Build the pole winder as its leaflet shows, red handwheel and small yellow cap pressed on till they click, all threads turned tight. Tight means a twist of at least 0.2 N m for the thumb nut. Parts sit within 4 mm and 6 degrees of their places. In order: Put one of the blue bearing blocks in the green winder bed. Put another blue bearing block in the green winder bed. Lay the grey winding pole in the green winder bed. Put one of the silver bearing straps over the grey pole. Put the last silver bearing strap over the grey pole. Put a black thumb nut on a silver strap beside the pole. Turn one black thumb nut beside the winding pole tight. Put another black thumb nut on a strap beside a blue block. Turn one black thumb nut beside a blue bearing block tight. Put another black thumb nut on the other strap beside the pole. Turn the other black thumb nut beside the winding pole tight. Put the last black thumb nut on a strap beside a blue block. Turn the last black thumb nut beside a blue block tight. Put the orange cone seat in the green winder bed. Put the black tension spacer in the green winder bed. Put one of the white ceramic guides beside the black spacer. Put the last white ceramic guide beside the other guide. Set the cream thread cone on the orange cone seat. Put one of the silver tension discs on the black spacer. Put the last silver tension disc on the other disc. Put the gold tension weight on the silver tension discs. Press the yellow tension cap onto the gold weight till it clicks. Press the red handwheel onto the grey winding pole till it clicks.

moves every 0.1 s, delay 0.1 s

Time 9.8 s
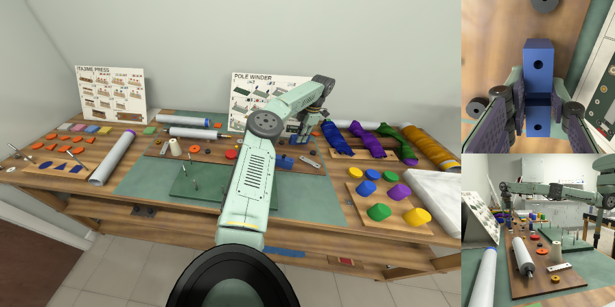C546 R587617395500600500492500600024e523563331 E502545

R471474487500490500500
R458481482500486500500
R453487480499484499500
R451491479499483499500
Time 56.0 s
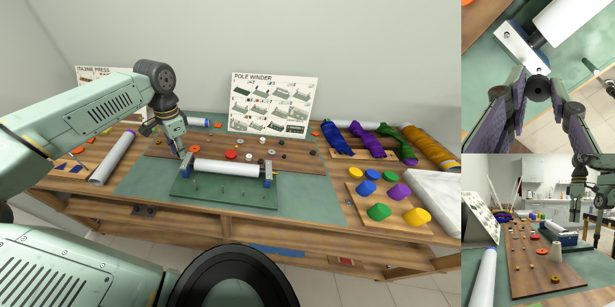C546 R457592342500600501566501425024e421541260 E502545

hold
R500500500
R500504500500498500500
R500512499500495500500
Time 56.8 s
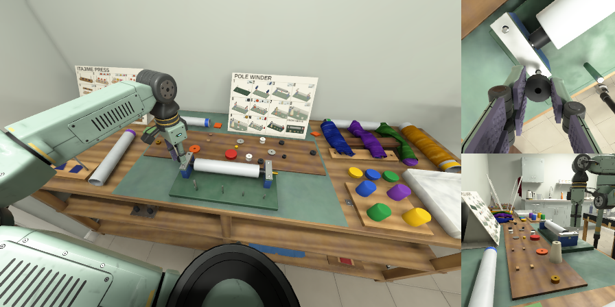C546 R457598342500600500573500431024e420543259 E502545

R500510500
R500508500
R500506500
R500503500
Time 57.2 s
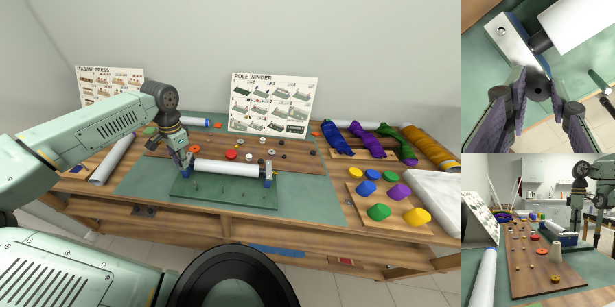C546 R457604342500600500574500433024e419545260 E502545

hold
hold
R500502500500522500500
R500502500500545500500
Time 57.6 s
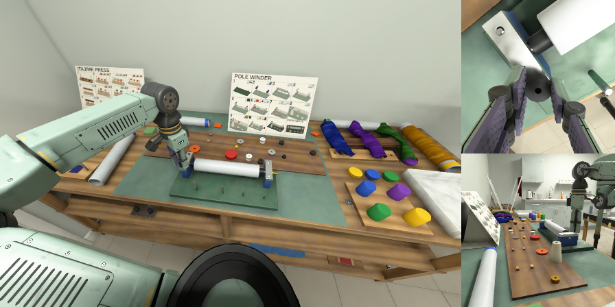C545 R457604342500600500572500431024e419545260 E502545

R500502500500556500500e493523504
R500502500500558500500
R500502501500556500500
R500502501500557500500
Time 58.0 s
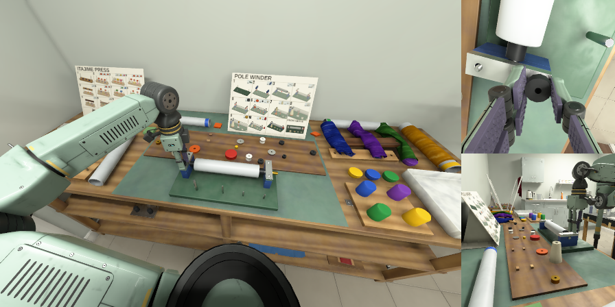C546 R457604342500600500513500401024e417552261 E502545

R500502501500556500500
R500502501500556500500e498508501
R500502501500557500500e500501501
R500502501500557501500
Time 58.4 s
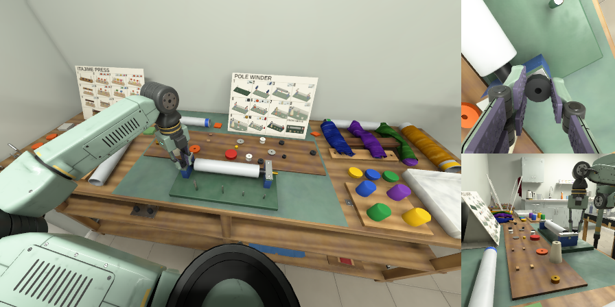C545 R457604342500600500430500428024e416557263 E502545

R500502501500558500500e500500500
R500501501500558500500e500498499
R500501501501557501500
R500501501500557500500e500501501
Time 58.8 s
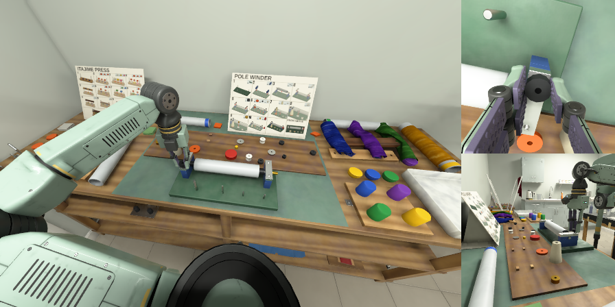C545 R457604342500600500400500503024e416557263 E502545

R500501501500556500500e500497498
R500501501501557500500
R500501501500556500500e500501501
R500501501501556500500e501497500
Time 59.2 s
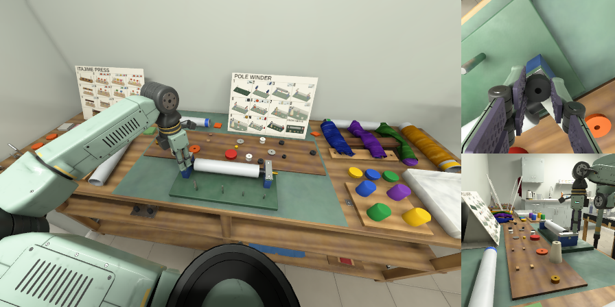C545 R457604342500600500434500575024e416558263 E502545

R500501501501556500500
R500501501501557500500e500501500
R500501501501556500500e501496499
R500501501501555500500
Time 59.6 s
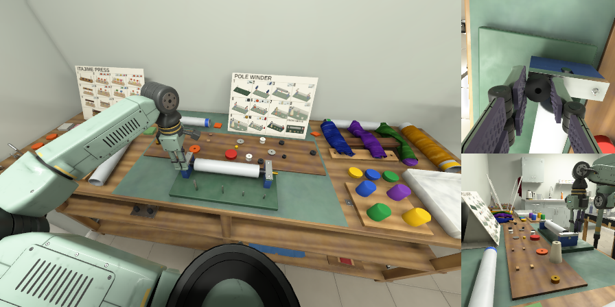C546 R457604342500600500508500600024e416558263 E502545

R500501500501556500500e500502500
R500501500501556500500e501498500
R500501500501557500500
R500501500501557500500e500501500
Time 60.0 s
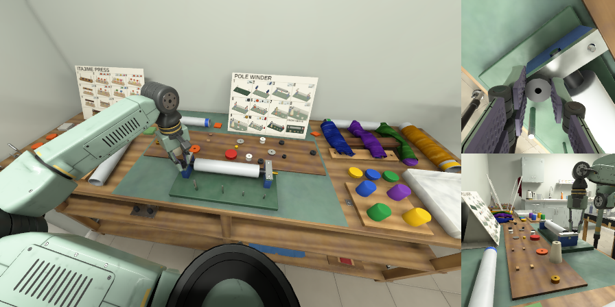C546 R457604342500600500571500571024e416557263 E502545

R500501500500557500500e500497498
R500501500500555500500
R500501500500543500500
R500501500500530500512
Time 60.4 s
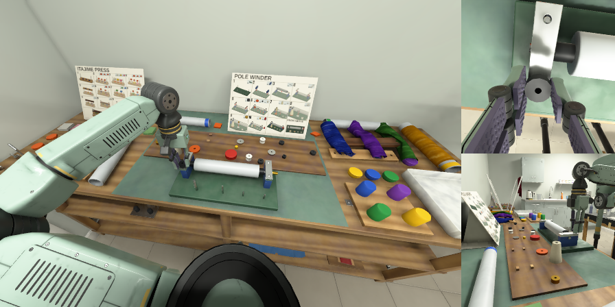C546 R457604342500600500599500490024e416558263 E502545

R500501500500516500500
R500501500500507500500
hold
hold
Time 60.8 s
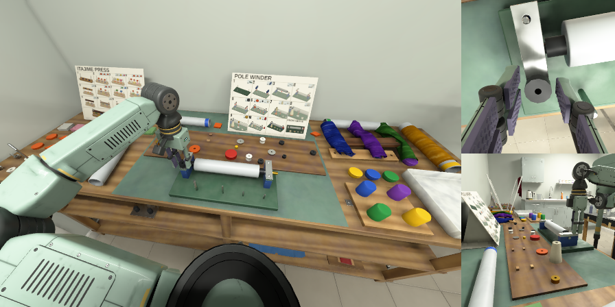C546 R457604342500600500595500469036e415561263 E502545

R500499500500476500500
R500500500500453500500
R500500500501443500500
R500500500500442500500e504481496
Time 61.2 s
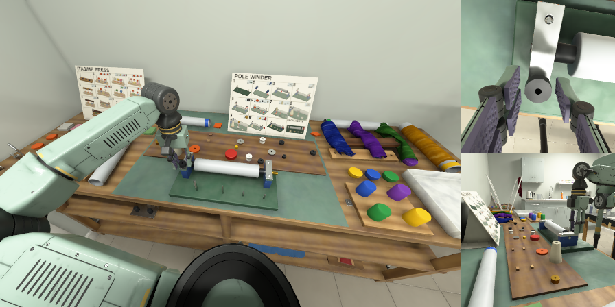C546 R457604342500600500599500511036e416558263 E502545

R500500501500443499500
R500499501500442499500
R500500500500443500500
R500500500500443500500
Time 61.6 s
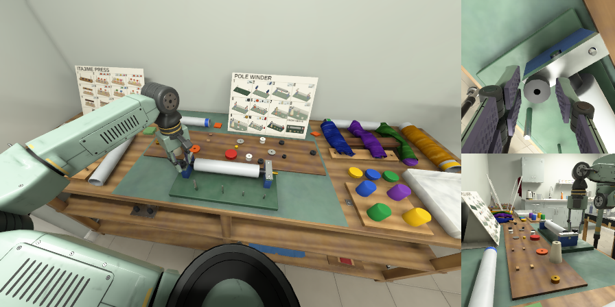C546 R457604342500600500559500581036e417551261 E502545

R500500500501443500500e502493498
R500499500501441500500
R500500500500443500500e500500500
R500500500500443499500e499504501
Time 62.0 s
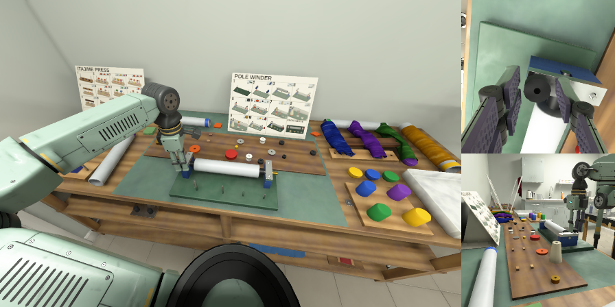C546 R457604342499600500480499598036e419546260 E502545

R500501500500442499500e500501500
R500500500500442500500e500500500
R500499500500442500500
R500500500500443500500e499503500
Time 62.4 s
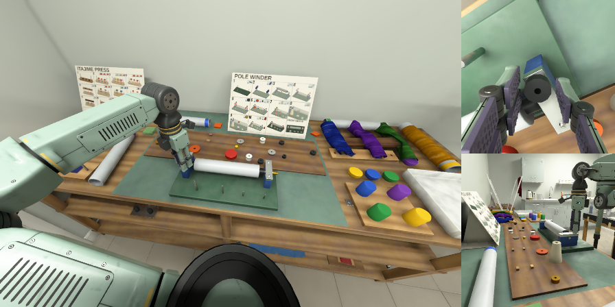C546 R457604342500600500414500552036e419546260 E502545

R499500500500442500500e500500500
R500501500500442500500e499502500
R500499500500443500500e500500500
R500500500500442500500e500499499
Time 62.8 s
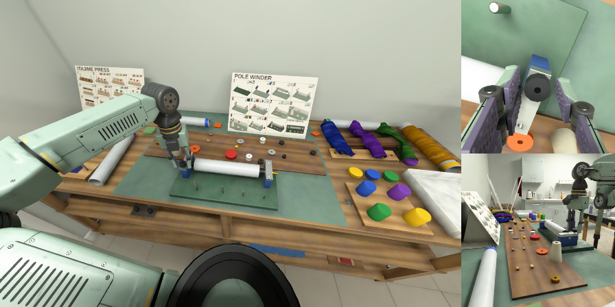C546 R457604342500600500404500471036e419546260 E502545

R500500500500442500500e499501500
R500500500500442500500
R500500500500441500500e499503500
R500500499500443500500e500501499
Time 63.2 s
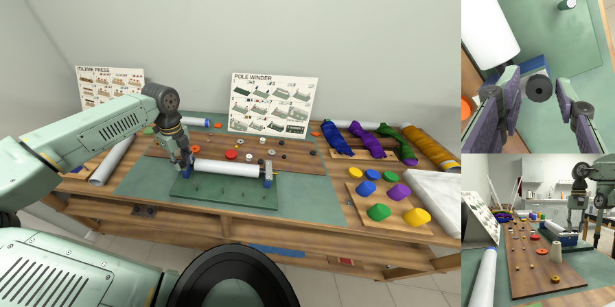C546 R457605342500600500448500415036e419546260 E502545

R500501499500443499500e499503499
R500500500500445500464e500499500
R500500500500462500500
R500500500500480500500
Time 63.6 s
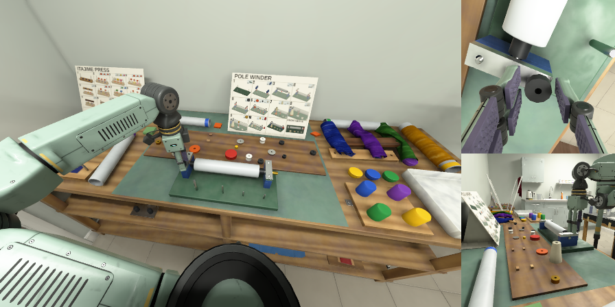C546 R457604342500600500534500406033e419546260 E502545

hold
hold
R500500501500500500500
hold
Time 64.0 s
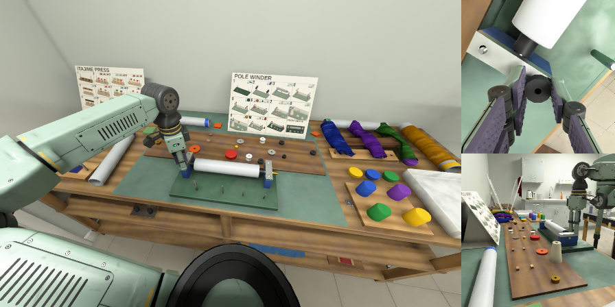C546 R457604342500600500544500410025e419545259 E502545

R500500501500504500500
R500500501500523500500
R500500501501543500500e494519503
R500500501500554500500
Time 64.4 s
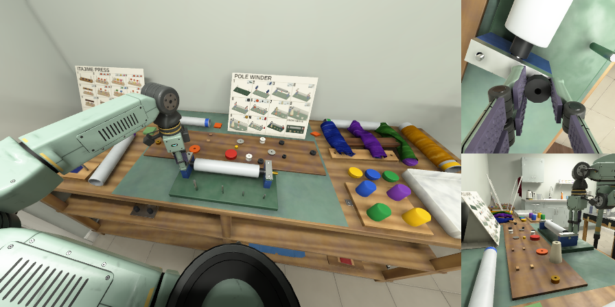C546 R457604342500600500524500403024e419546260 E502545

R500500501500557500500
R500500501501557500500
R500500501501557500500
R500500501500557500500
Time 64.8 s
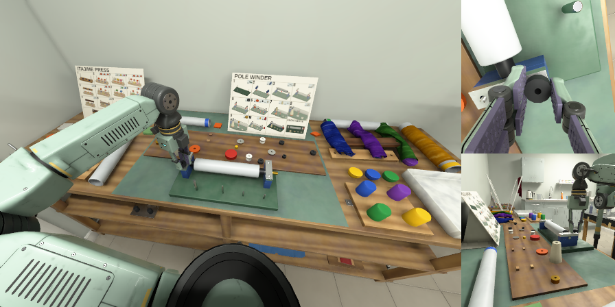C546 R457604342500600500446500416024e417554261 E502545

R500500501500556500500e499506502
R500500501500556500500e500500500
R500500501500557500500
R500500501500556500500e500501501
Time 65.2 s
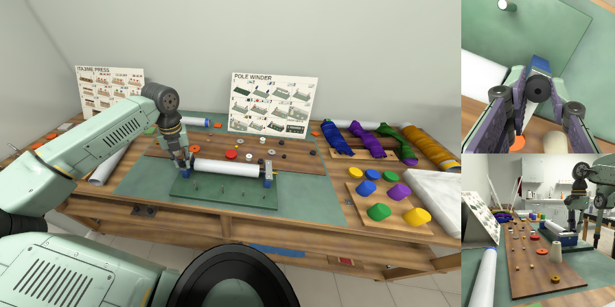C545 R457604342500600500402500481024e416557263 E502545

R500500501500557500500e500497499
R500500501500557500500
R500500501500557500500e500501501
R500500500500558500500e500498498
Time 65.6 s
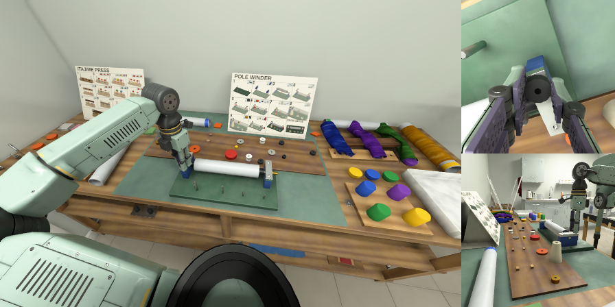C546 R457605342500600500419500558024e416558263 E502545

R500500500500557500500
R500500500500557500500e500500500
R500500500500556500500e501496500
R500500500500557500500
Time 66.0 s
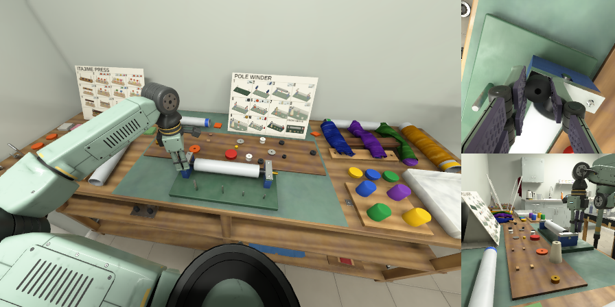C546 R457605342500600500476500597024e416559263 E502545

R500500500500557500500e500500500
R500500500500557500500e501495499
R500500500501557500500
R500500500500556500500e500501500
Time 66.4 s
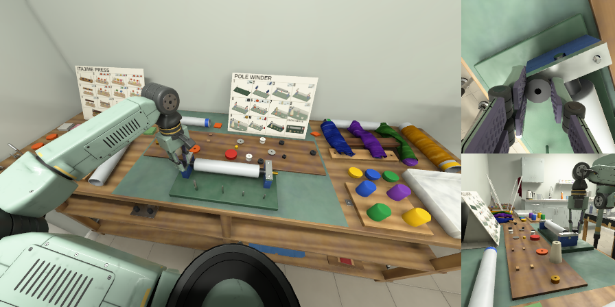C546 R457605342500600500563500578024e416558263 E502545

R500500500500557500500e500498499
R500500500501556500500
R500500500501555500500
R500499500500543500500
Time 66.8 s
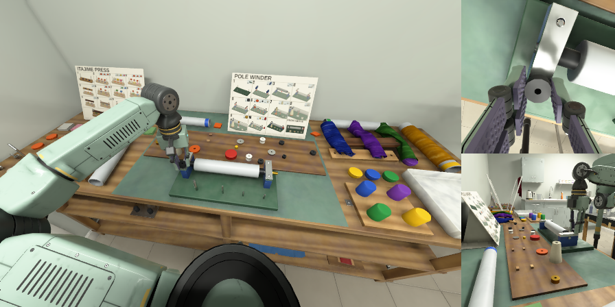C546 R457605342500600500600500507024e416559263 E502545

R500499500500530500512
R500499500500516500500
R500499500500507500500
hold
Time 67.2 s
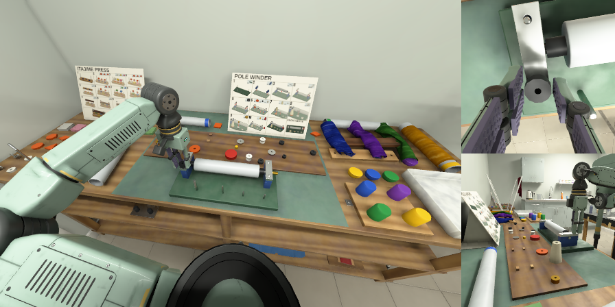C546 R457604342500600500595500470035e415563264 E502545

hold
R500500500500477500500
R500500500500454500500
R500500500500443500500e503481495
